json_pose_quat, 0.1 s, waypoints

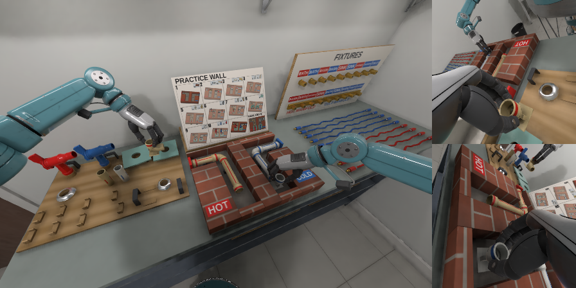R 452 -233 63, 9 1 -100, 33 94 4, 27, tips 16 25 124, 24 66 125, 6 66 125. L 540 238 160, 0 0 -100, 21 98 0, 27, tips 15 -25 124, 23 -66 125, 6 -66 125. Base. Head 0 43. Camera 153 0 510, 73 0 -68, 0 -100 0
{"right": {"position": [0.452, -0.233, 0.063], "rotation": [0.042, 0.166, 0.985, 0.013], "gripper": 0.027, "thumb": [0.016, 0.025, 0.124], "index": [0.024, 0.066, 0.125], "middle": [0.006, 0.066, 0.125]}, "left": {"position": [0.540, 0.238, 0.160], "rotation": [0.001, -0.103, -0.995, 0.000], "gripper": 0.027, "thumb": [0.015, -0.025, 0.124], "index": [0.023, -0.066, 0.125], "middle": [0.006, -0.066, 0.125]}, "base": [0.000, 0.000, 0.000], "head": [-0.002, 0.751]}

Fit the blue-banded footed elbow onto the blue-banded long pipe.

{"right": {"position": [0.447, -0.235, 0.063], "rotation": [0.014, 0.170, 0.985, -0.005], "gripper": 0.012, "thumb": [0.018, 0.043, 0.119], "index": [0.022, 0.059, 0.123], "middle": [0.006, 0.060, 0.123]}, "left": {"position": [0.540, 0.238, 0.159], "rotation": [0.003, -0.100, -0.995, 0.003], "gripper": 0.012, "thumb": [0.016, -0.041, 0.120], "index": [0.023, -0.058, 0.123], "middle": [0.006, -0.059, 0.122]}}
